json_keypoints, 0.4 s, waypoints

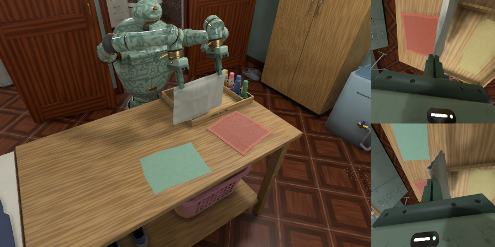R 672 -83 260, 30 0 -95, -95 -2 -30, 2. L 664 135 261, 31 1 -95, -95 -2 -31, 2. Base. Camera 1443 -542 795, -65 41 -64, 53 85 0
{"right": {"points": [636.1, -83.3, 374.7, 682.9, -82.8, 263.6, 661.8, -83.1, 256.9]}, "left": {"points": [626.3, 134.4, 375.4, 653.2, 135.1, 258.0, 674.2, 135.5, 264.9]}, "base": [0.0, 0.0, 0.000]}

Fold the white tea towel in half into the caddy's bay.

{"right": {"points": [638.0, -83.6, 374.9, 682.3, -82.8, 262.9, 663.2, -83.2, 257.1]}, "left": {"points": [627.1, 133.9, 375.3, 654.6, 135.0, 258.0, 673.6, 135.5, 264.2]}, "base": [-7.9, 82.2, 0.002]}
